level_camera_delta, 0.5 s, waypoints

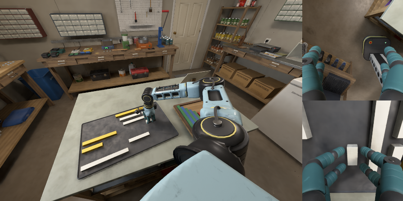R -14 577 443, 0 100 0, -40 0 92, 27, tips 19 -22 131, 19 21 131, -19 21 131, -19 -22 131. L -529 312 -154, 0 100 0, 68 0 73, 112, tips 19 66 131, 19 -66 131, -19 -66 131, -19 66 131. Base. Head -47 42. Camera 615, 0 67 74, 100 0 0

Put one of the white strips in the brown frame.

R500511500500499500499t500502500i500498500m500498500r500502500 L500500500 B500500500
